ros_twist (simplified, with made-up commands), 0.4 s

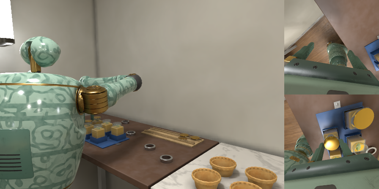R 443 -90 113, 0 0 -100, 77 -64 0, 49. L 481 236 153, 0 -1 -100, 0 -100 1, 110. Base. Camera -772 -491 435, 99 7 -14, 6 -100 -2

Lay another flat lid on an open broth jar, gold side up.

right_twist: {linear: {x: -0.001, y: -0.001, z: -0.004}, angular: {x: 0.00, y: 0.00, z: 0.00}}
right_gripper: {position: 0.059}
left_twist: {linear: {x: 0.000, y: 0.000, z: 0.000}, angular: {x: 0.00, y: 0.00, z: 0.00}}
left_gripper: {position: 0.110}
cmd_vel: {linear: {x: 0.000, y: 0.000}, angular: {z: 0.000}}
